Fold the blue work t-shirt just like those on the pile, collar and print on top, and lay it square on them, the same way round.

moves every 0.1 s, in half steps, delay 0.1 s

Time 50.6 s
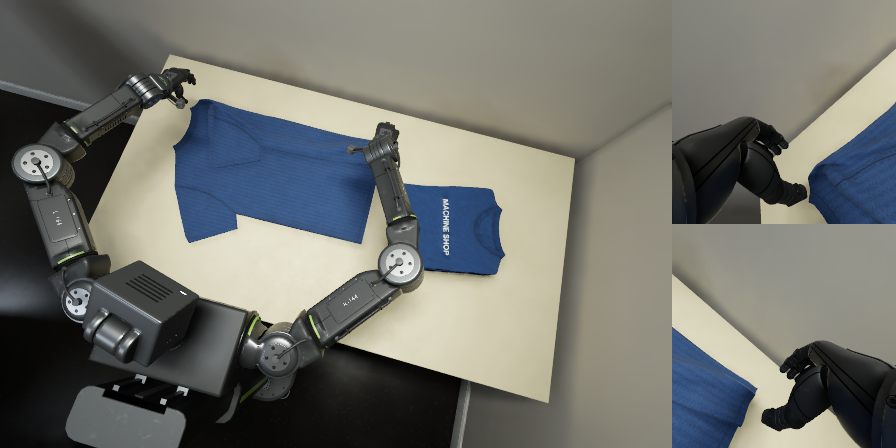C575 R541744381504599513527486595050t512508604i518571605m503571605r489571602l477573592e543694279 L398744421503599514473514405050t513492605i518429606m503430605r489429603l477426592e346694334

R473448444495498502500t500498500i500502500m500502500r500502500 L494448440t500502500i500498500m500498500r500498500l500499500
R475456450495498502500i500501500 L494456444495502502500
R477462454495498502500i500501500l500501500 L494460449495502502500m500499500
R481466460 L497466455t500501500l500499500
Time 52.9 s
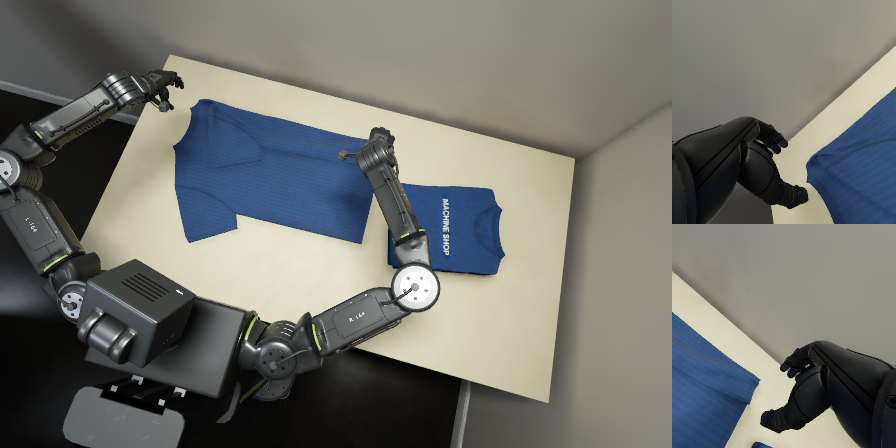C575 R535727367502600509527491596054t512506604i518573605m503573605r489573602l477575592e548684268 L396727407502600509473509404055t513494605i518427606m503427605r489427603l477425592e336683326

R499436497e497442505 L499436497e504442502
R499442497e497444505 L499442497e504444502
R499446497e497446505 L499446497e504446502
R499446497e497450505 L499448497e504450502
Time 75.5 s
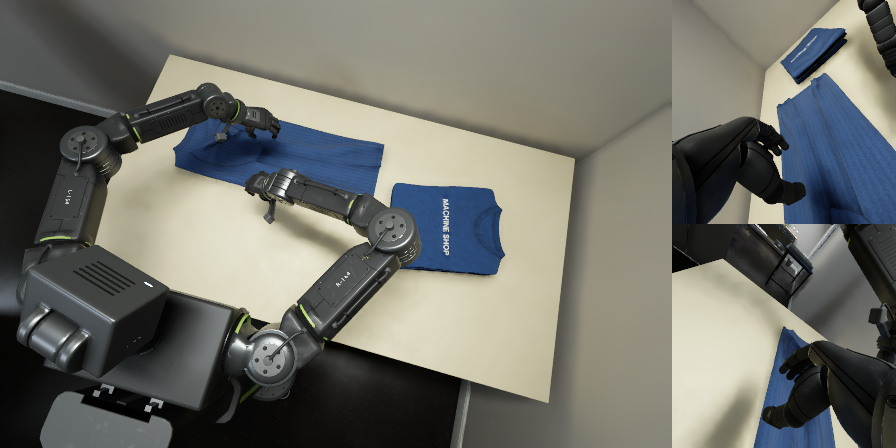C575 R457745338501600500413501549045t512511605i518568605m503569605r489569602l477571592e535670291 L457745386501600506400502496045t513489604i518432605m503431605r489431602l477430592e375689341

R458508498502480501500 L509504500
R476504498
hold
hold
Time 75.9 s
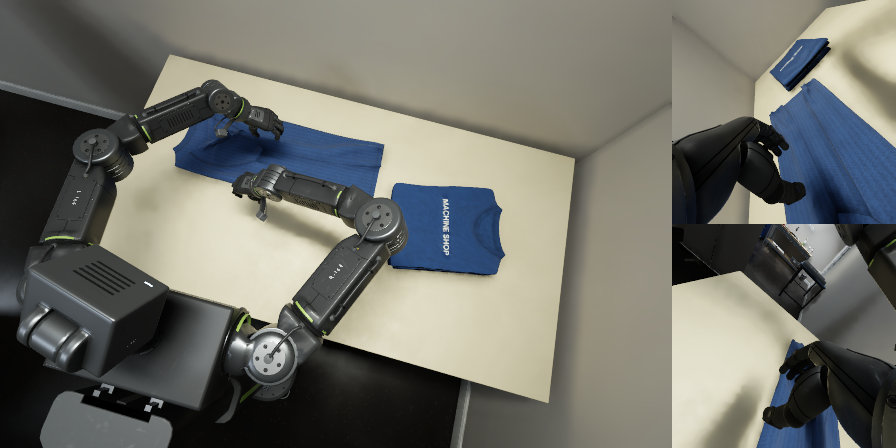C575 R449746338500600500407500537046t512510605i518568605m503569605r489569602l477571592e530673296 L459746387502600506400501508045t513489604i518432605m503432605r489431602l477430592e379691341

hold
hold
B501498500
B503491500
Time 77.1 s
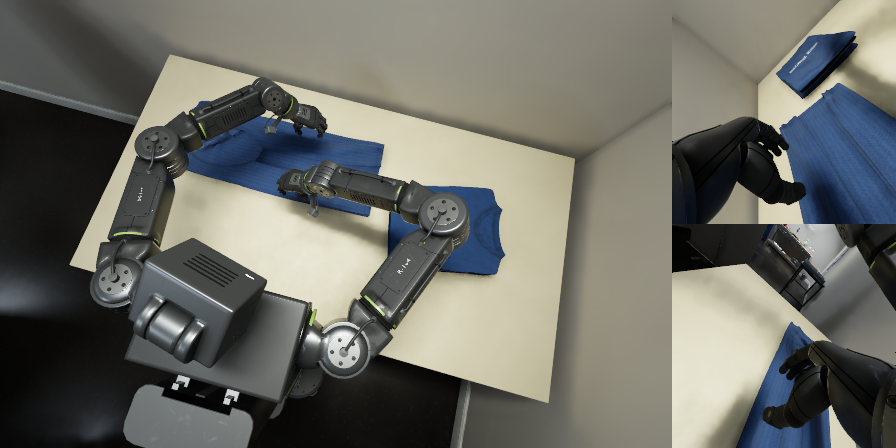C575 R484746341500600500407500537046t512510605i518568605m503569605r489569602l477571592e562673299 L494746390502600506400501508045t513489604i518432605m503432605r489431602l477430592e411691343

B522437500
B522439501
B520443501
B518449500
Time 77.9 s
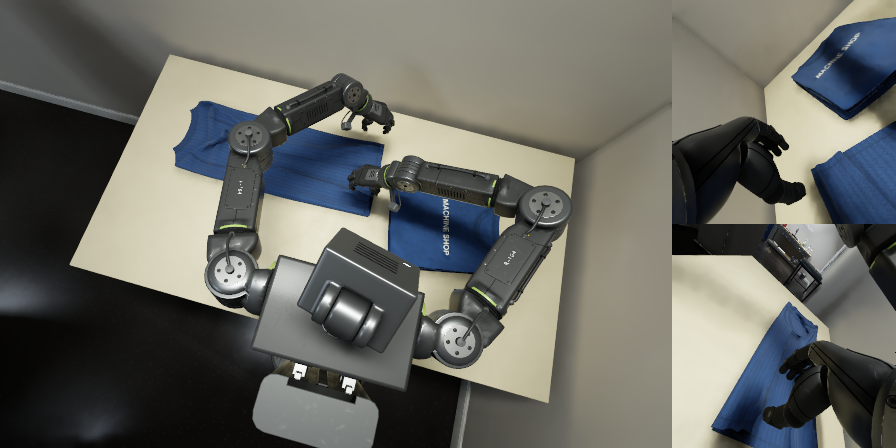C575 R531746344500600500407500537046t512510605i518568605m503569605r489569602l477571592e610672303 L541746393501600506400501507045t513489604i518432605m503432605r489431602l477430592e459691347

hold
hold
hold
hold
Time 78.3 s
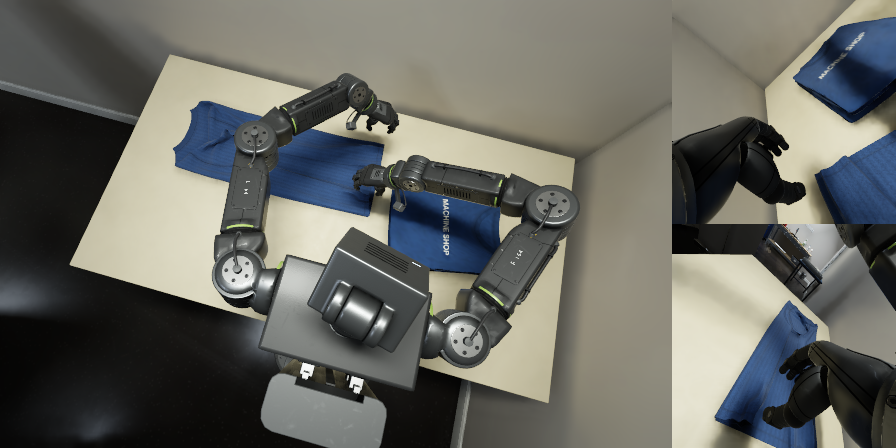C575 R533746344500600500407500537046t512510605i518568605m503569605r489569602l477571592e614672303 L543746393502600506400501507045t513489604i518432605m503432605r489431602l477430592e463691347

hold
hold
R499506497e499508502 L499504497e504508500
R497518496e499522502 L497518496e504522500
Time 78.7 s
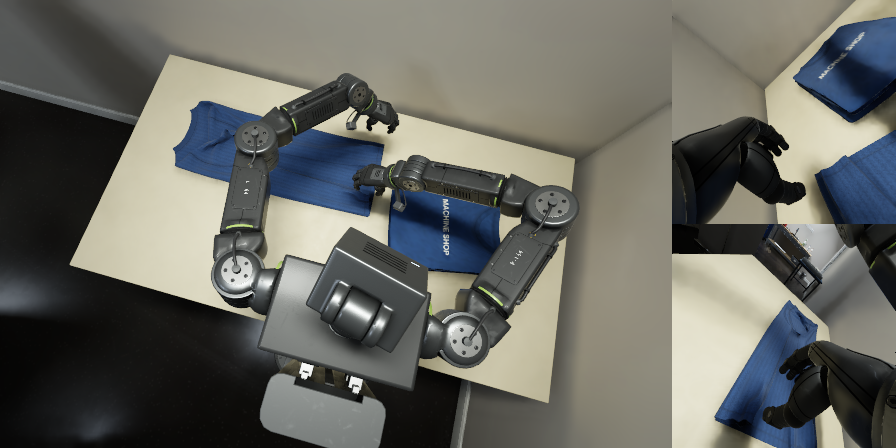C575 R533746344500600500407500537046t512510605i518568605m503569605r489569602l477571592e614673303 L543746393502600506400501507045t513489604i518432605m503432605r489431602l477430592e463691347

R497538496e499542502 L497536496e504540500
R499556497e499558502 L499556497e507558499
R499568497e498568504 L499568497e508568498
R499562497e498562504 L499564497e508562498
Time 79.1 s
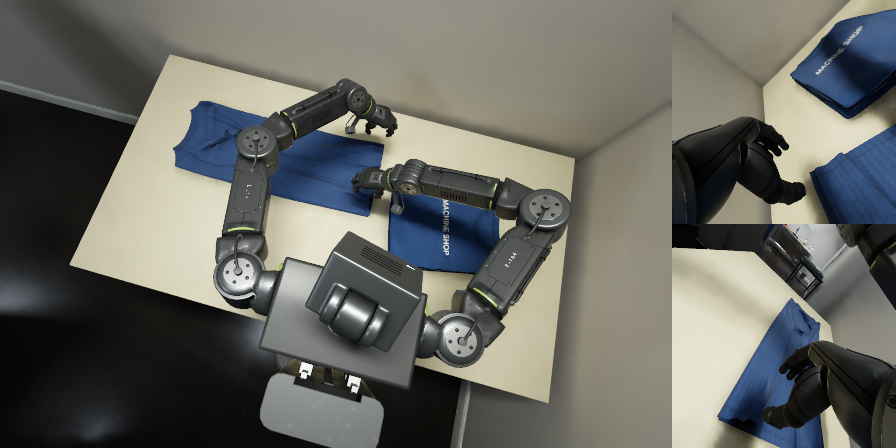C575 R533753344500600500407500537046t512510605i518568605m503569605r489569602l477571592e614678303 L543753393502600506400501507045t513489604i518432605m503432605r489431602l477430592e463696347

R499552497e499554502 L499552497e505552498
R499548497e499552502 L499546497e504550500
R499552497e499556502 L499550497e504556500
R499552497e500558500 L499552497e504558500
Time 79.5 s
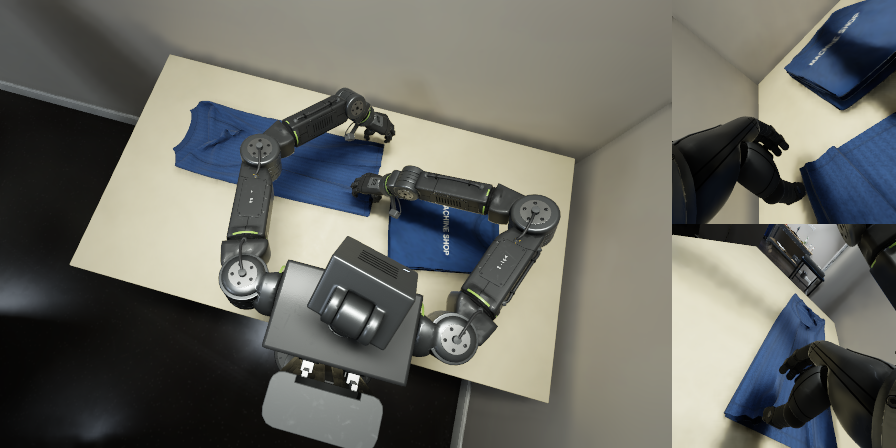C575 R533762344500600500407500537046t512510605i518568605m503569605r489569602l477571592e614687303 L543762393502600506400501507045t513489604i518432605m503432605r489431602l477430592e464705347

R498544499e500552500 L499542497e504552502
L499524497
hold
R499502497
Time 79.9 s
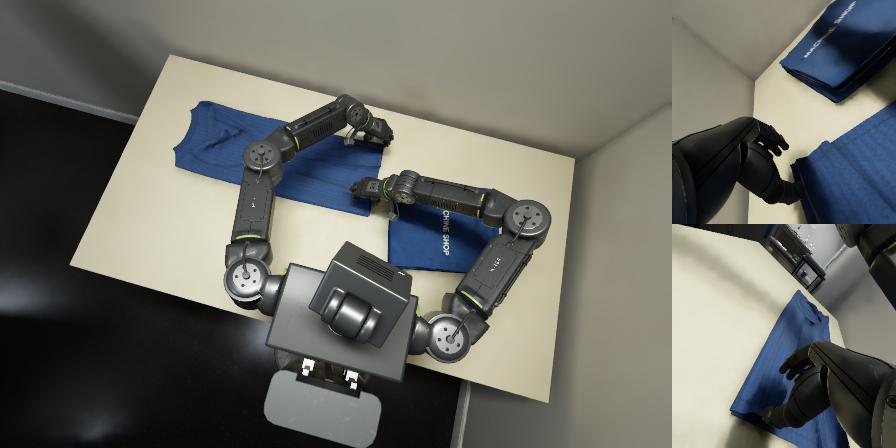C575 R533768345500600500407500537046t512510605i518568605m503569605r489569602l477571592e614694303 L543768393502600506400501507045t513489604i518432605m503432605r489431602l477430592e463713347

hold
hold
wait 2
R499504497 L499504497
R497510496 L499510497
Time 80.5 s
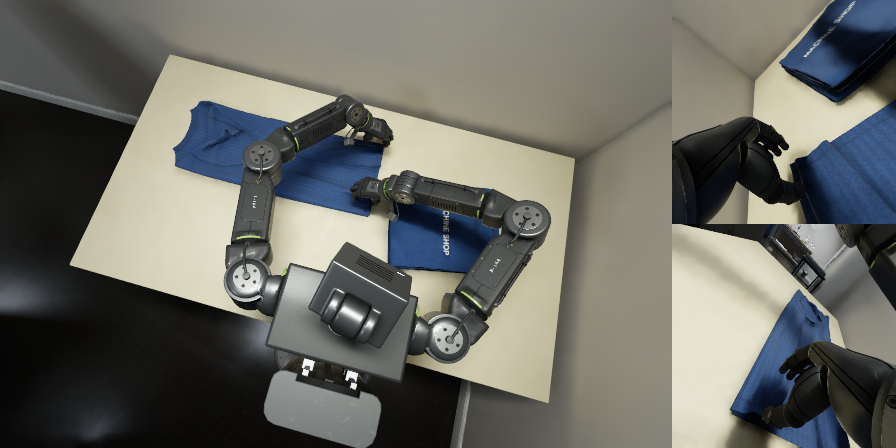C575 R533769344500600500407500537046t512510605i518568605m503569605r489569602l477571592e614695303 L543769393502600506400501507045t513489604i518432605m503432605r489431602l477430592e463713347

R497518496 L498518499
R496528498 L498528499
R496538498 L498536499
R495544497 L499544497500502500500
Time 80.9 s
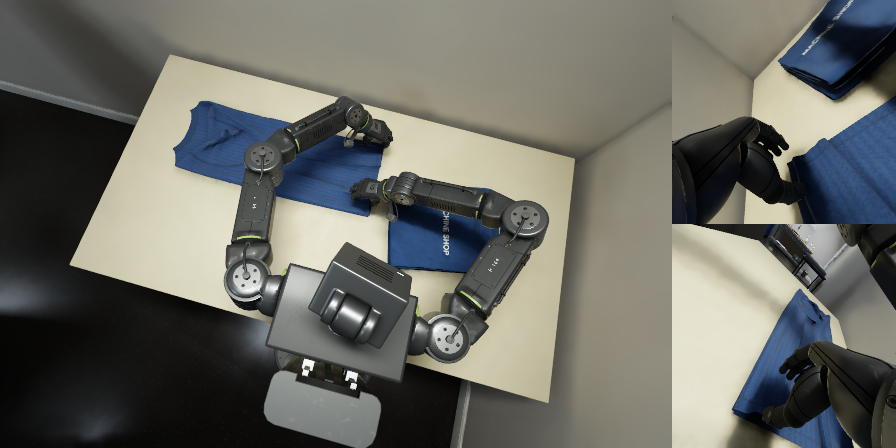C575 R533771344500600500407500537046t512510605i518568605m503569605r489569602l477571592e614696304 L543771393502600506400501507045t513489604i518432605m503432605r489431602l477430592e464715347

R495548497 L499548497
R495550497500502500500 L499548497
R496546498 L496546498
R496540495 L496540498
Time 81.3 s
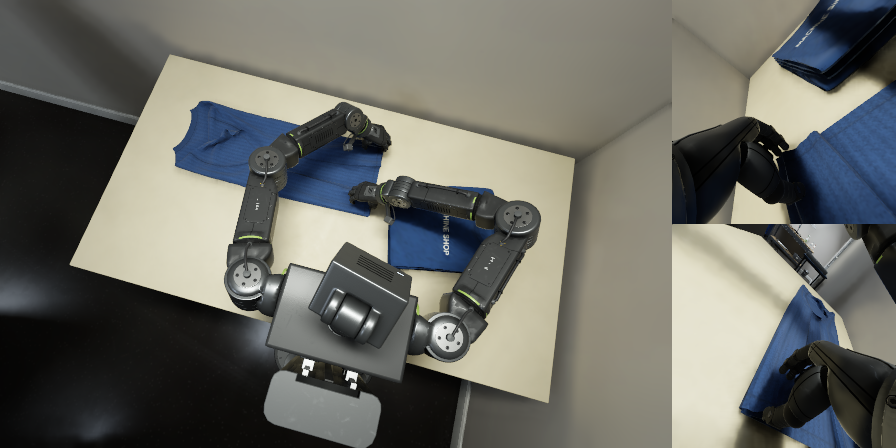C575 R532779344500600500407500537046t512510605i518568605m503569605r489569602l477571592e612701305 L543779394502600506400501508045t513489604i518432605m503432605r489431602l477430592e466719346

R497530496 L499532497
R497522496 L499522497
Rt501500500 L499512497
Li500499500
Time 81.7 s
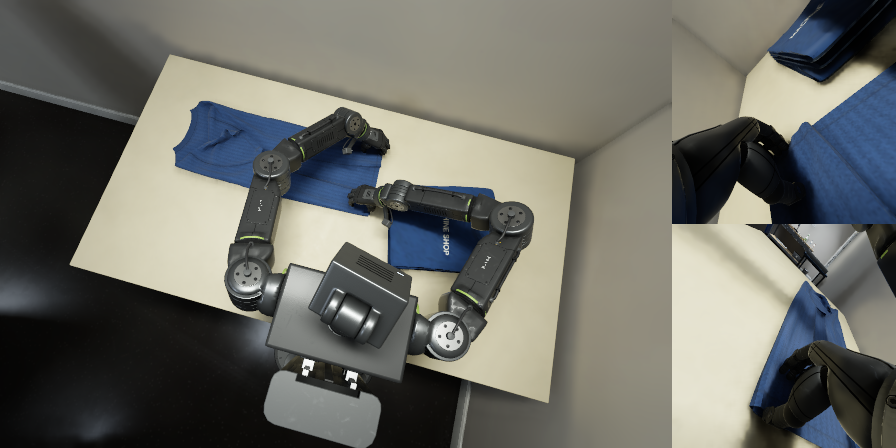C575 R532784344500600500407500537045t512510605i518568605m503568605r489569602l477571592e611705306 L543784394502600506400501508045t513490604i518433605m503432605r489431602l477430592e468722345

R498506499
R497506501t501502500i500498500m501498500r500497500l500498500 L496508500500502500500t501497500i500501500m501502500r500503500l500501500
R496506500t501511499i500495500r500494500l500494500 L494508499t501489499i500505500m501503500r500507500l500506500
R496506500t502522496i500489499m500495500l500494500 Lt502478496i500511499m500506499
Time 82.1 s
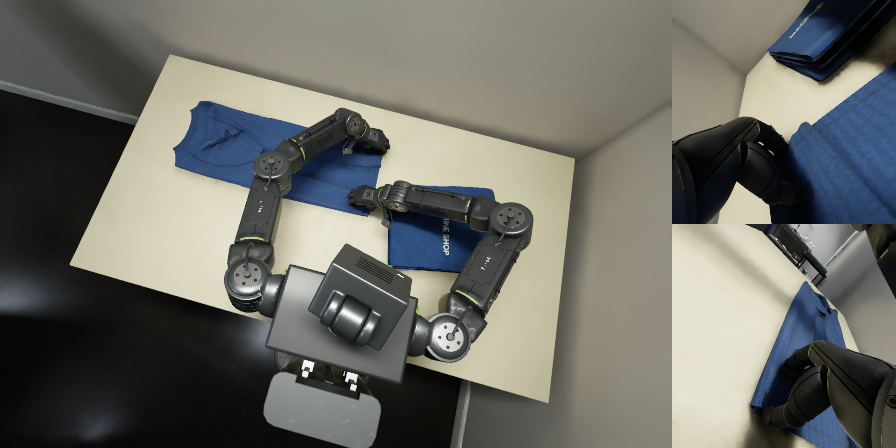C575 R531784344500600501407500537045t512510604i518567605m503568605r489568602l477570592e611705306 L543784394502600506400501508045t512490604i518433605m503432605r489432602l477430592e468723345

R496506500t502530491i499484497m500492498r500495500l500495500 L492508498500500500500t503469491i500516497m500509498r500505500l500505499
R496506500t502525492i499483497m500491499r500494500l500495500e492496507 Lt503473492i500516497m500509499r500505500l500505500
R496506500t501514495i500487497m500492499r500493500l500493500 L494504499i500512497m500508499r500506500l500506500
R496504500t500504500i500492499r500493500l500493500 L491504500t500494499i499508499m500506500r500507500l500507500
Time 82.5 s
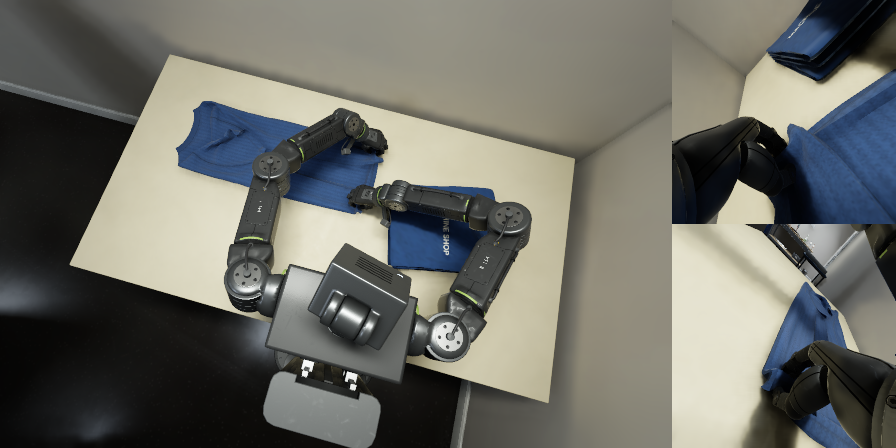C575 R531785345500600500407499537009t514536599i517556604m503560603r489561602l477563592e610705306 L542785394502600507400502509010t514465599i518445603m503440603r489439602l477437592e468723345

R496504500t500499502i500495500m500497501r500494500l500494500 L491504500t499500501i499505500m500504501r500506500l500506500
R496504500t500498502i500496500l500496500 L491504500t499501501i500504500l500504500
R496504500t500496502i500499500m500500501r500498500l500499500 L491504500t499504502i500502500m500501501r500501500l500501500
R496504500t500493502i500501501m500500501r500501500l500501500 L491506500t499511504i500497501m500500501r500498500l500498500
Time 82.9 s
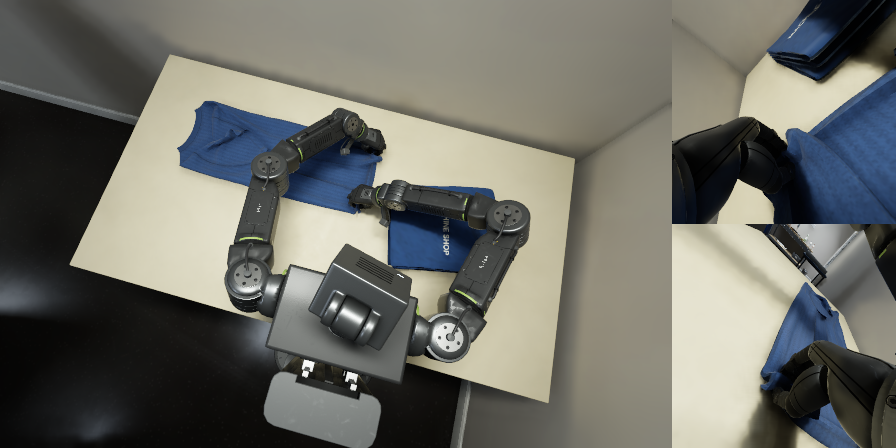C575 R530784345500600500407500537008t513533601i517553604m503555604r489554603l476555592e609705307 L541784394502600507400502509008t514466601i517446604m503444604r489446602l477445592e467723345

R496504500t500491502i500503501m500501501r500502500l500503500 L491506500t499512504i500498501l500497500
R495504502t500495502i500502501m500500501r501500500l501500500 L491506500t499507503i500500501m500501501r501500500l500500499
R493506501t500503500i500501501r500496500l500496500 L491506500t500498500i500502500m500501500r500504500l500504500
Rt501516496i500495499m500498500 L491508500t501485495i500508498m500505499
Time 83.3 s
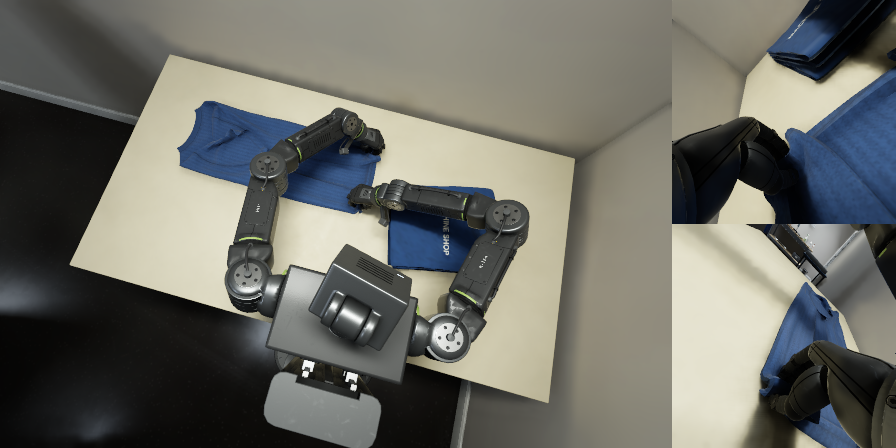C575 R529784345500600500407500537015t513525604i517552604m503554604r489555603l477557592e609705307 L541784394502600507400502509017t513473604i517445605m503443605r489445602l477443592e466723345

R493504501t503526489i500490496m500495498r500496500l500496500 L489508499t503475489i500514495m501508497r500504500l500504500
Rt503526488i500489496m500494498r500497500l500497500 Lt503476488i500514495m501508497
R494504499 L491506500t503479490
R494504499 L492506498l500501500
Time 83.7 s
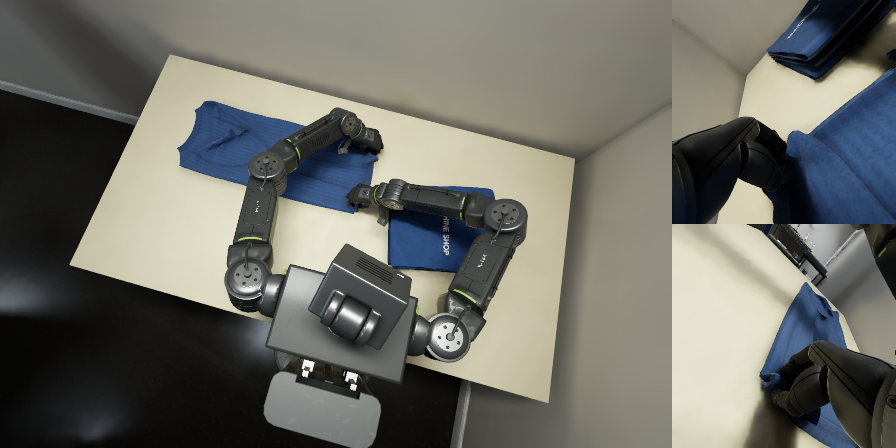C575 R528785346500600500407500537005t514532603i518549604m503551603r489551603l477551592e608705308 L540784394502600507400502509005t513465602i518448604m504447604r489449602l477448592e465723345

R494504499i499488496m500495499r500497499l500499500 L491506500r500502500
R495504502t503523489l500498500 L491506500i499514495m500507498l500501500
R496504500i499487496 L492506498t502480489l500501500
Rt503524488m501495498r501497500 Lr500502499l500501500
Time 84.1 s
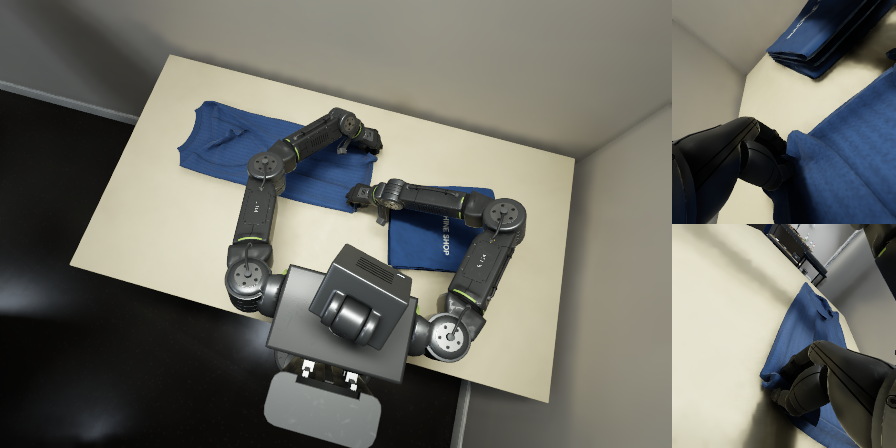C575 R528784346500600500407500537005t513532603i517549604m503550604r489549602l476550592e607705308 L539784394502600507400502509005t514465602i519448605m504447604r489450603l477449592e464723345

Rt503525488i500487495l501499500 Ll500501500
Ri500487495m501494498
Rr500497499l500499500 Le504496500
Ri500486495 L496506500
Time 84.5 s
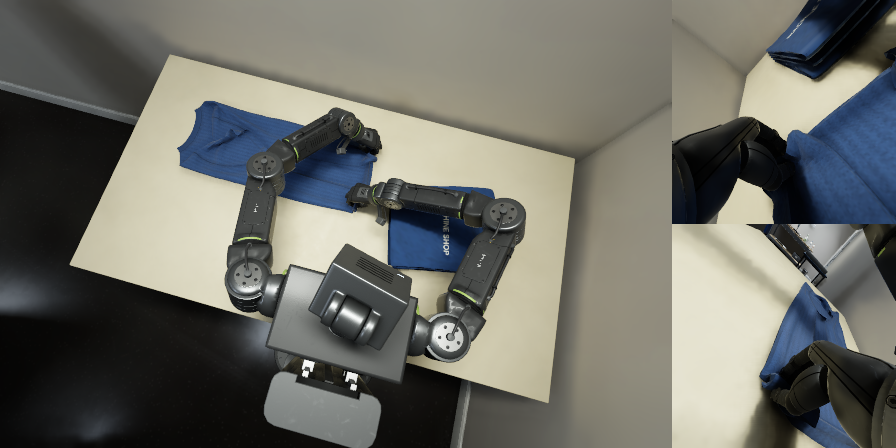C575 R527784346500600500407500537004t513532603i517549604m504549604r490548603l477548592e607705308 L539784394502600507400502509004t514464602i519448605m504448604r489451602l477450591e464723345

R498506499t503526487l500499500
Rr500497499 Li498515495
Rm500494498l500499500 L496506498r500502500
hold
Lt503479489
Ri499486494r500497499 Lm500507498
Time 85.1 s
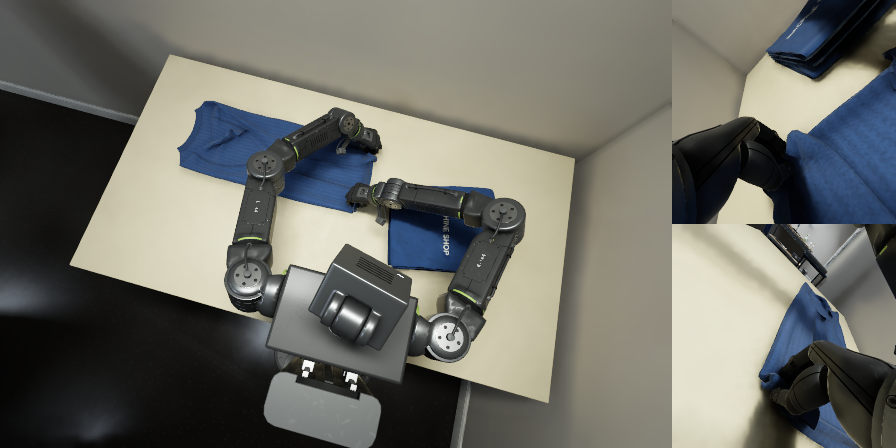C575 R527784346500600500407500537004t514532604i518548605m504548604r489547603l477547592e607705309 L538784394502600507400502509004t513465602i518448605m503448604r489451602l477450591e464722345

Ll500501500
R499504497m500494497l500499500 L496504498
R498492499 L494494499
R496478498 L494480499502500501500i499516494
R494462499t502527487 L491462500
R489446499 L489446499503500499500r500502500
R485432499 L487432500504500500500
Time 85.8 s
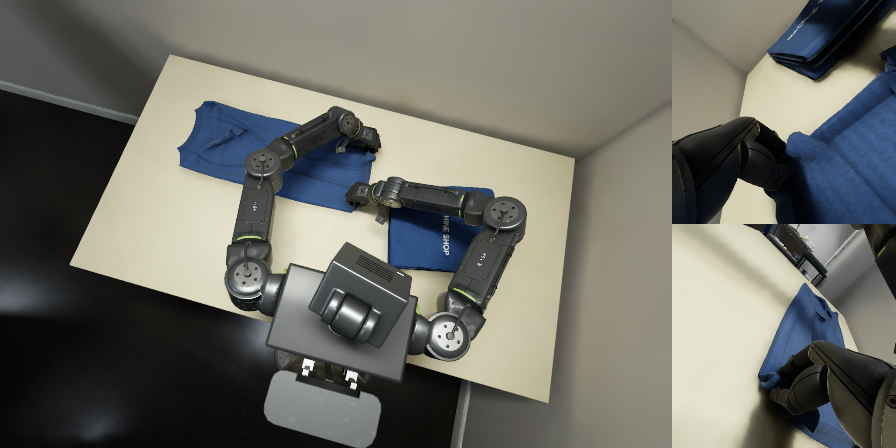C575 R527782346500600500407500537004t514532604i518549605m504548604r489547603l476546592e607704308 L538782394502600507400501509003t513464602i517448605m503449604r489451602l477451591e462721346

R481426501t502527486i498485494 L482424499505500498500
R476418503r501497500e491454504 L477418504e468454508
R470416504m500494498e485452508 L470416504504500497500
R462414507e482452508 L464412508505500498500
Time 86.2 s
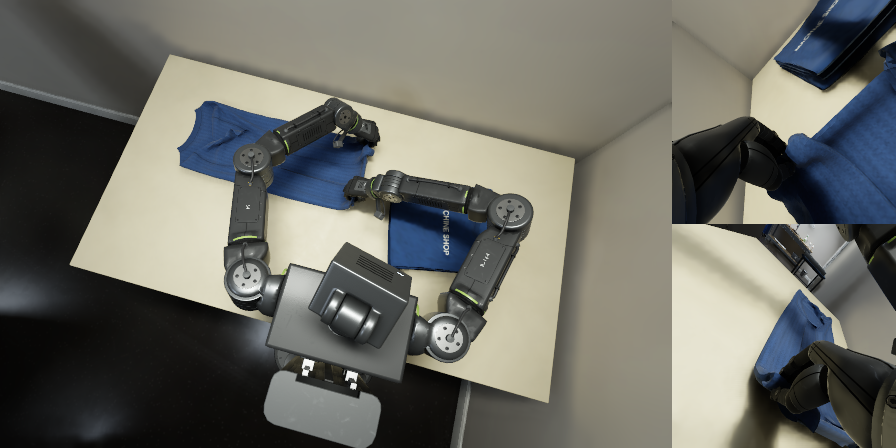C575 R524771347500600500407500537004t513533604i516549605m503548604r489546603l476546592e607697309 L535771395503599510400502509003t513465602i517448605m503449604r489452603l477451591e456715347

R456414506e473456512 L459412508505500498500
R451416507e467460514 L454414509505500498500m500506498
R447420510t503527486e462462516 L449420511
R444426511m501494497e459468516 L447426510503500499500t503478489
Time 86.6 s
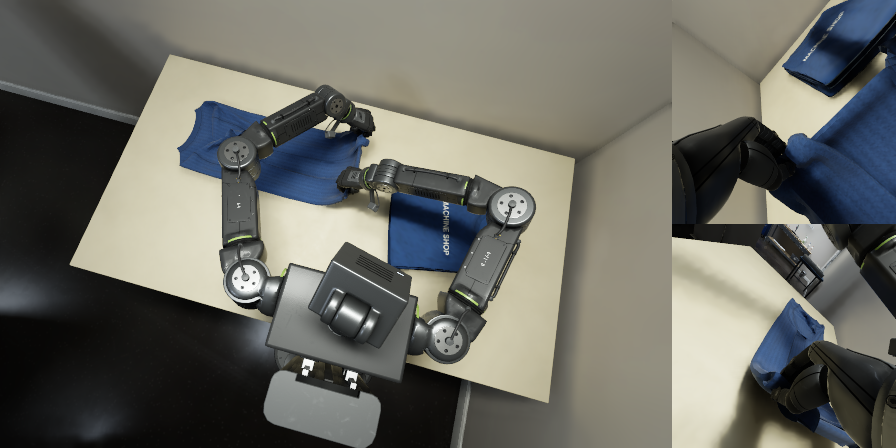C575 R518757348500600500407500537003t513533604i516549605m503548604r489546603l476546592e603689310 L529757397504599513400503509003t513465602i517448605m503449604r489452603l477451591e449707347

R444434511e456472517 L446432512504500500500l500501500
R447442510i501484493e456480517 L449442511504500500500
R451450510e460482515 L451450510504500500500i500516494m501507497
R457458508e464486512 L459458509503500499500r500502499
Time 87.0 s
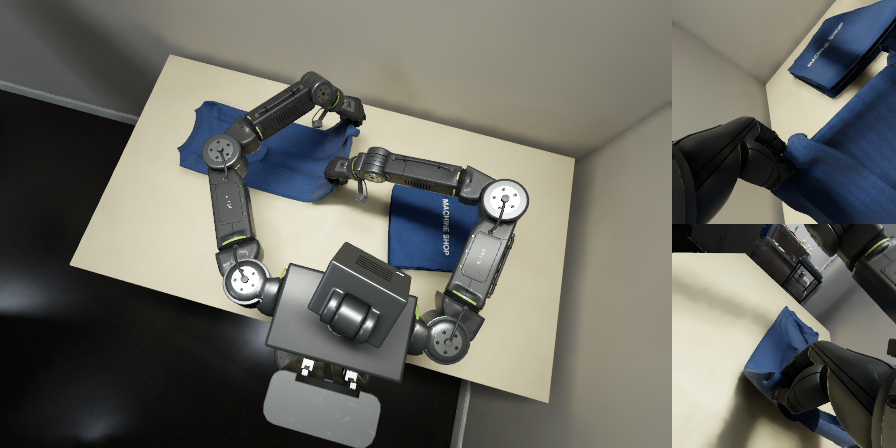C575 R509746350500600500407500537003t513533604i516549605m504548604r489546603l476546592e597684313 L521746399504599515400503509003t513464602i517448605m503449605r489452603l477452591e442702346

R465466506e469490511 L467466507503500499500
R477478504e481492506 L477478504t502478488
hold
hold
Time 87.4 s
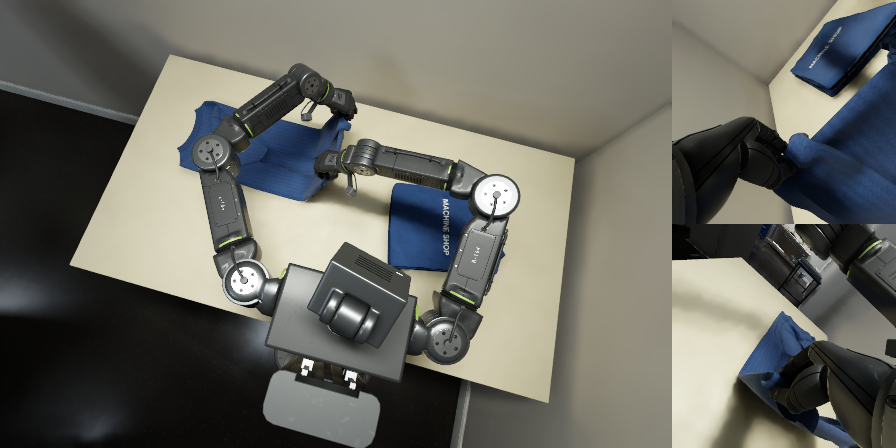C575 R503741352500600500407500537003t514533604i518549605m504548604r489546603l476546592e591682315 L515741401505599516400503509003t514464602i519448605m504449605r489453602l477452591e438700345

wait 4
R502500496 L502498496
hold
hold
B500502500
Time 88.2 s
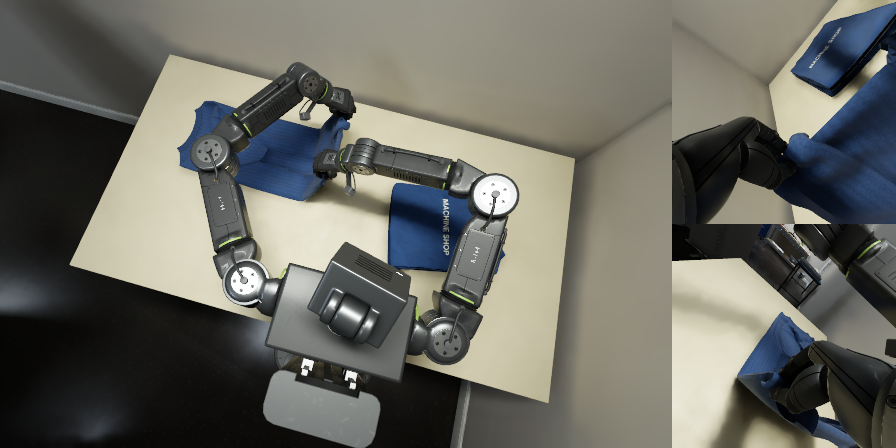C575 R502740352500600500407500537003t514533604i518549605m504548604r489546603l476546592e591681315 L514740401505599517400503509003t514464602i519448605m504449605r489453602l477452591e438700345

L502498496 B500508500
B500518500
B500528500
B500536500
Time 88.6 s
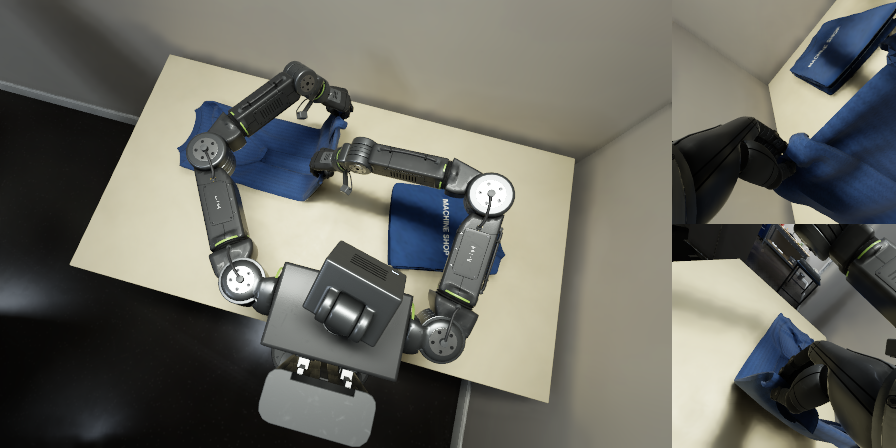C575 R499740353500600500407500537003t514533604i518549605m504548604r489546603l476546592e588681315 L511740402504599517400503509003t514464602i519448605m504449605r489453602l477452591e435700345

B501544500
L496498498 B501551500
B500556500
B500560500
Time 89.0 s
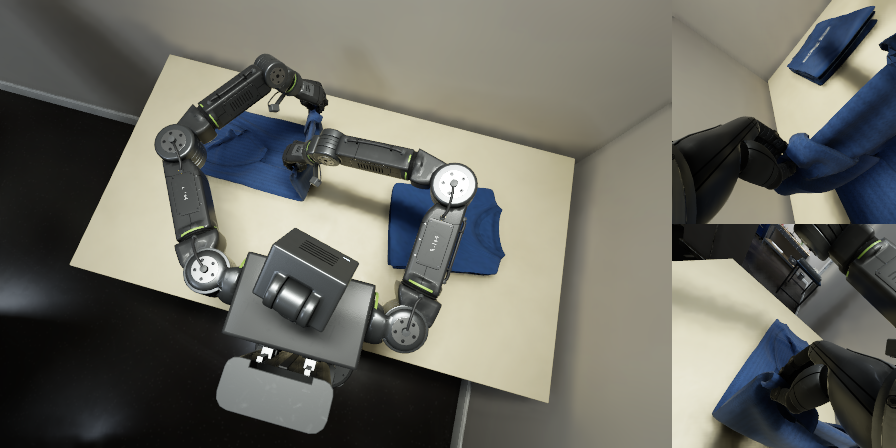C575 R479740359500600500407500537003t514533604i518549605m504548604r489546603l476546592e570681320 L491740407504599517400503509003t514464602i519448605m504449605r489453602l477452591e417700350

B501563500
B501564499
B501564499
B501562500
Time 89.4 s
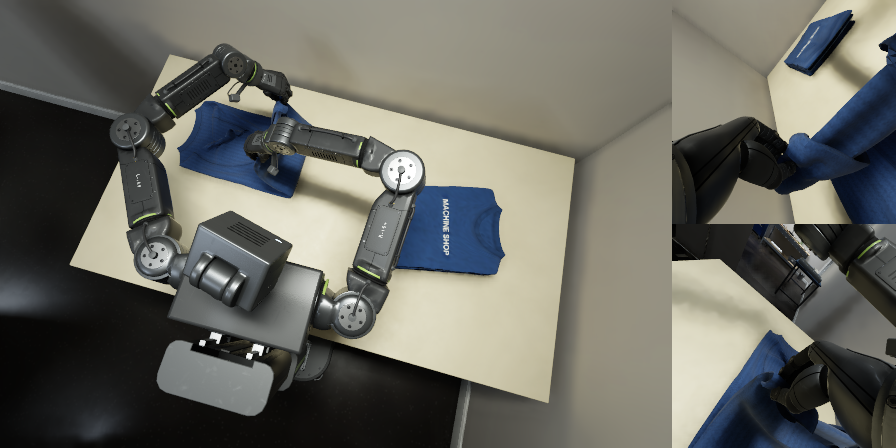C575 R453740366500600500407500538003t514533604i518549605m504548604r489546603l476546592e545681327 L464740414505599517400503509003t514464602i519448605m504449605r489453602l477452591e392700357

B500559500
B500555500
B500549500
B501542500
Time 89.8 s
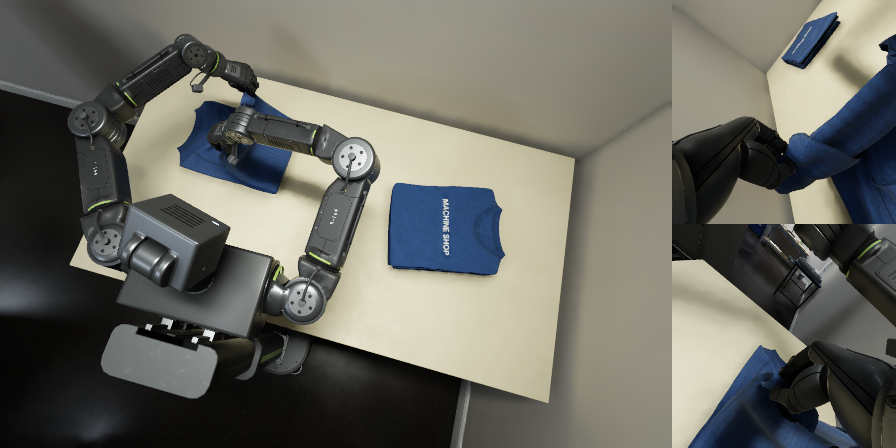C575 R429740372500600500407500538003t514533604i518549605m504548604r489546603l476546592e520681334 L440740421505599517400503509003t514464602i519448605m504449605r489453602l477452591e367700364

B501534500
B500525500
B500516500
hold
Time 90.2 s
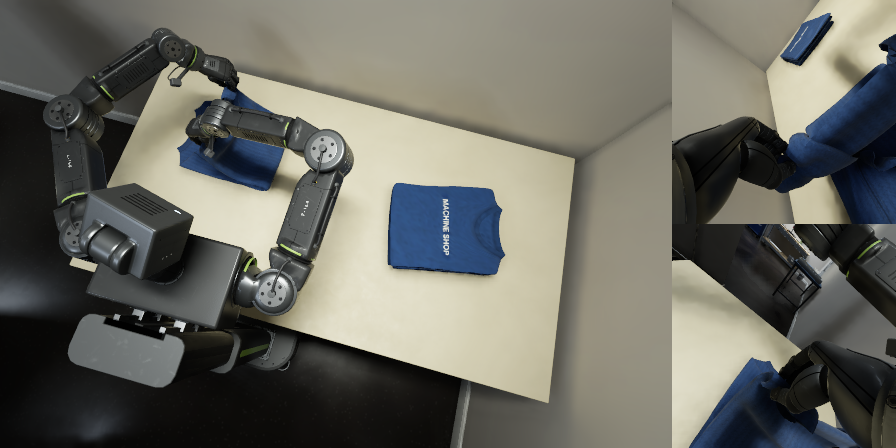C575 R416740376500600500407500537003t514533604i518549605m504548604r489546603l476546592e506681338 L428740424505599516400503509003t514464602i519448605m504449605r489453602l477452591e353700368

hold
hold
B500500500
hold
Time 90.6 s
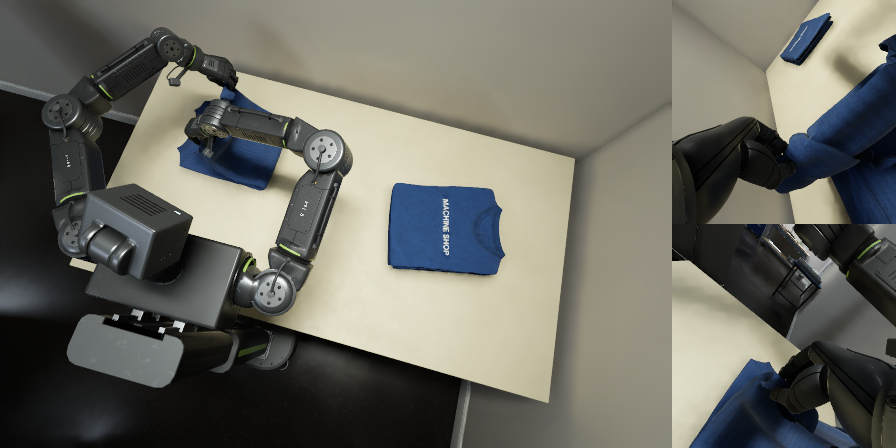C575 R416740376500600500407500538003t514533604i518549605m504548604r489546603l476546592e504681338 L428740424504599517400503509003t514464602i519448605m504449605r489453602l477452591e351700369

hold
hold
hold
R505496496 L505496496
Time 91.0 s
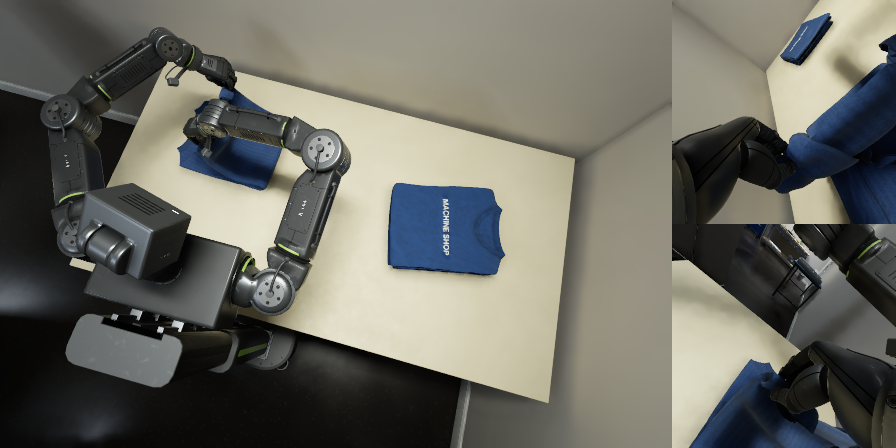C575 R415740376500600500407500537003t514533604i518549605m504548604r489546603l476546592e504681338 L427740424505599517400503509003t514464602i519448605m504449605r489453602l477452591e351700369

R510490494 L510490494
R520482493 L520480493
R534468489 L534468487503500499500
R549458486 L550458484
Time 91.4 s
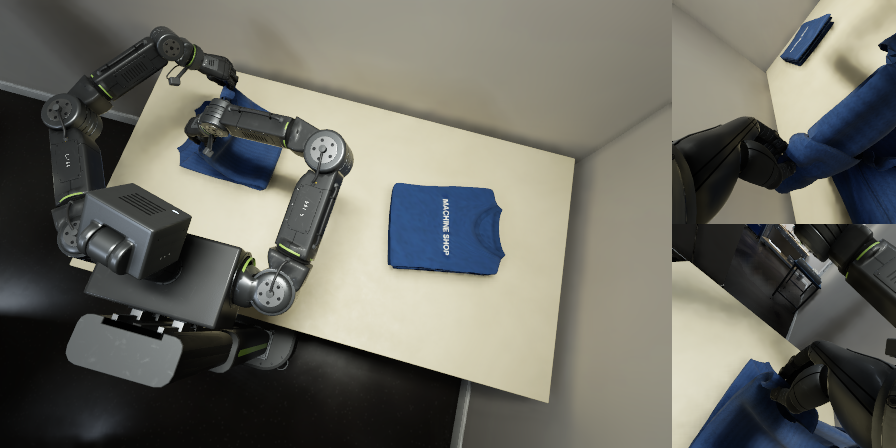C575 R417739376500600500407500538003t514533604i518549605m504548604r489546603l476546592e505681338 L429739424505599517400503509003t514464602i519448605m504449605r489453602l477452591e351700369

R565448481 L566448479505500498500
R578442479 L577442476505500498500
R590438474e576484448 L590438472508500498500
R599440472e581486439 L601440469
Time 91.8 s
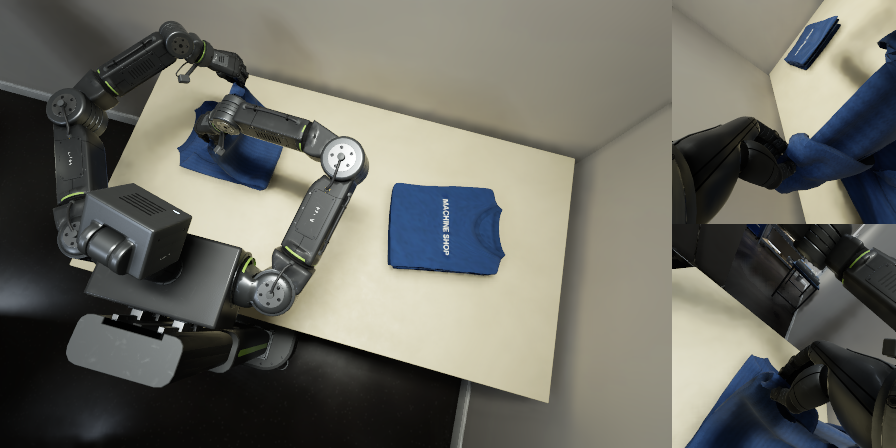C575 R427731373500600500407500538003t514533604i518549605m504548604r489546603l476546592e513679333 L439731421505598519400504509003t514464602i519448605m504449605r489453602l477452591e356696370

R608444470e582492433 L608444468508500498500e577462510
R613450468e582502429 L611450467e583464506
R613458468e579508427 L611458467508502498500e585470503
R608468470e571514427 L607468467e584476500
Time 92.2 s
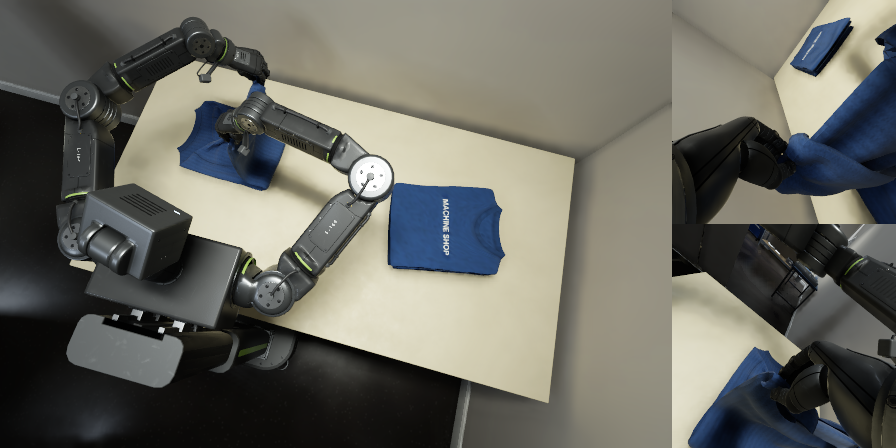C575 R444722369500600501407499538003t514533604i518549605m504548604r489546603l476546592e527677323 L456722417506597522401504509003t514464602i519448605m504449605r489453602l477452591e367690372

R598478471e561518433 L596478470506500497500
R584484475e550518441 L583484472506500497500
R568490480498500499500e537514452 L566490479
R549496486 L547494485
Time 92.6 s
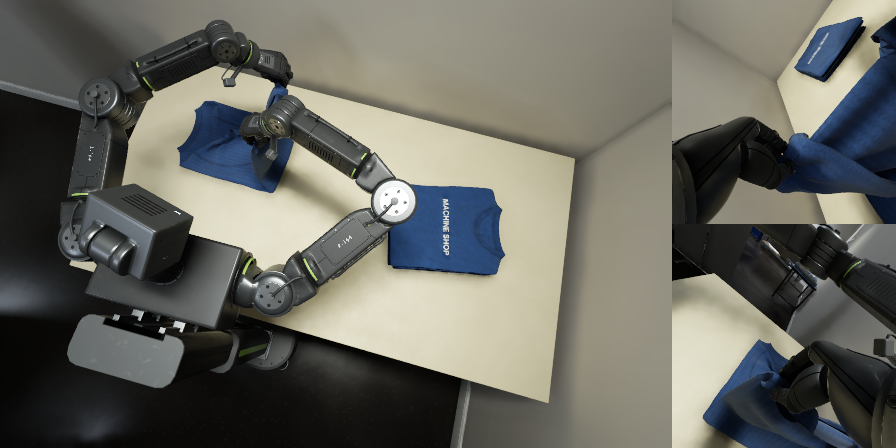C575 R460718365500600501407499538003t514533604i518549605m504548604r489546603l476546592e537679311 L471719413507597525401505510003t514464602i519448605m504449605r489453602l477452591e379687371

R521506491 L521506491
R497518496 L496516498
R478528502 L478528502498502499500
R466534504 L465534506497502501500
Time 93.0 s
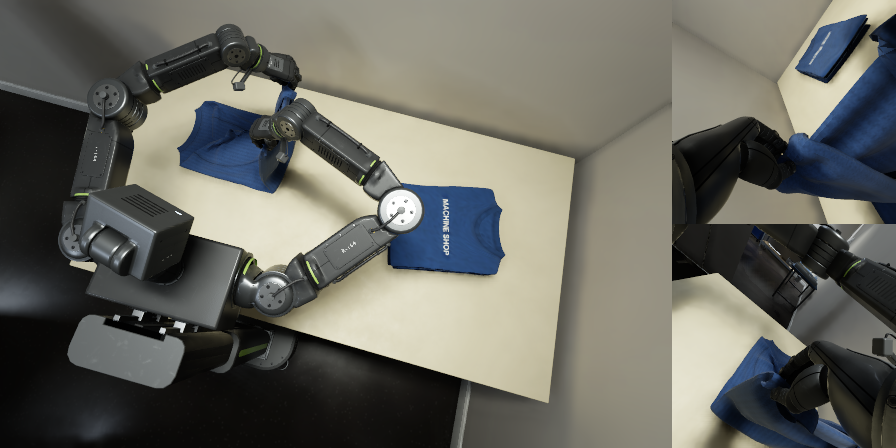C575 R464720364500600500407500538003t514533604i518549605m504548604r489546603l476546592e541681307 L476720412507596526401505510003t514464602i519448605m504449605r489453602l477452591e384687371

R459540508 L459540508496502503500
R455544507 L457544508496502503500
R451548510 L451548510495502502500
R449552511 L449550511495502502500
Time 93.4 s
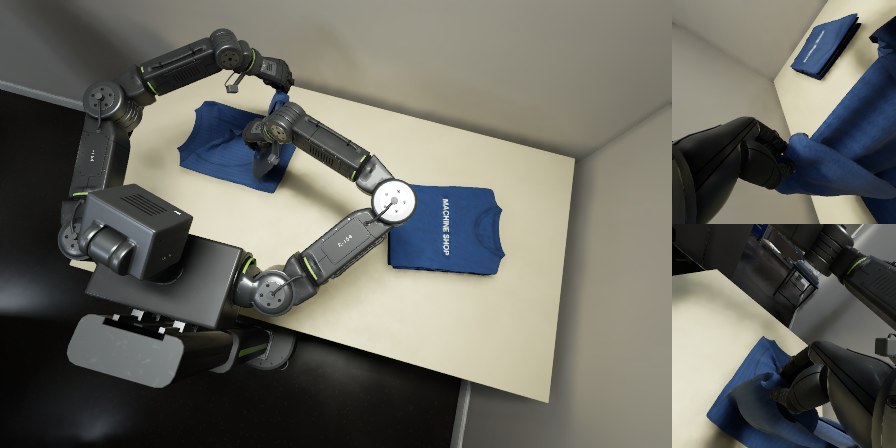C575 R457726365500600500407500538003t514533604i518549605m504548604r489546603l476546592e538682312 L470726413507597524401504511003t514464602i519448605m504449605r489453602l477452591e379691372

R444554511e466510545 L444552511495502502500
R441554511e464510546 L440554513495502502500
R441556511e462508545 L440556513495502502500
R440556513 L440556513495502502500
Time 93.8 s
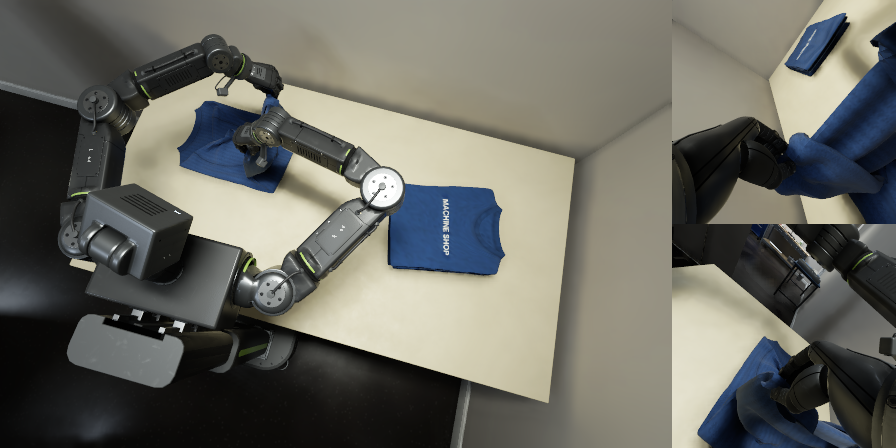C575 R449735367500600499407500538003t514533604i518549605m504548604r489546603l476546592e533684319 L461735415506598521401504512003t514464602i519448605m504449605r489453602l477452591e373696372

R440556513 L440556515494502503500
R440556513 L440556513494502503500e473526499
R441554511 L440554513494504503500
R441552511 L442552514
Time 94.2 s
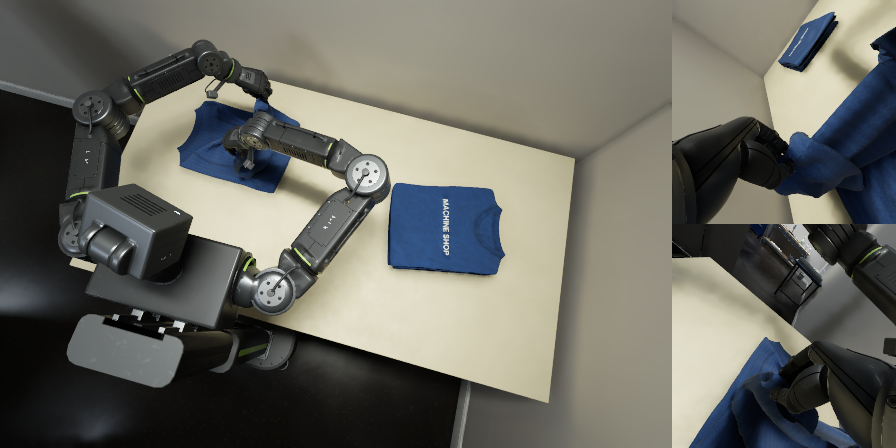C575 R439744370500600499407500538003t514533604i518549605m504548604r489546603l476546592e526686326 L451744418505598518401503513003t514464602i519448605m504449605r489453602l477452591e367701372

R444548511 L446548512495502502500
R449546511e453516536 L449546511495502502500
R452542508 L454542509496502503500
R459538509 L456538510496502503500
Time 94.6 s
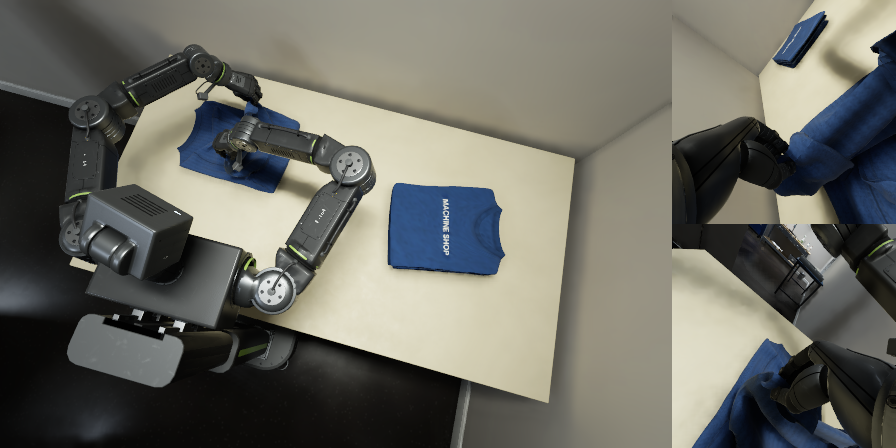C575 R431752372500600499407500538003t514533604i518549605m504548604r489546603l476546592e518689333 L443752420505599515401503515003t514464602i519448605m504449605r489453602l477452591e362705371

R462534507 L461534509
R469528506 L468528508496502503500
R477518504 L478518502
L488508500499500502500
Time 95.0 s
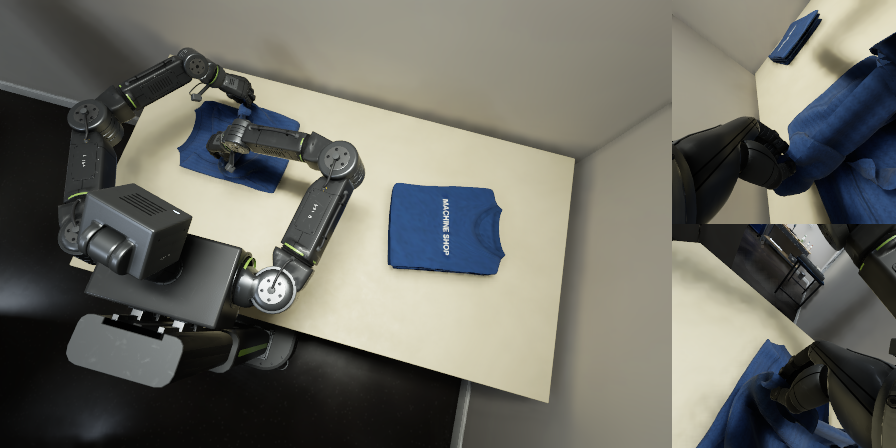C575 R425758374500600500407500538003t514533604i518549605m504548604r489546603l476546592e512692337 L437758422504599513401502516003t514464602i519448605m504449605r489453602l477452591e360708371

hold
hold
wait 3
R494502499 L493500501
R483502502 L483502502
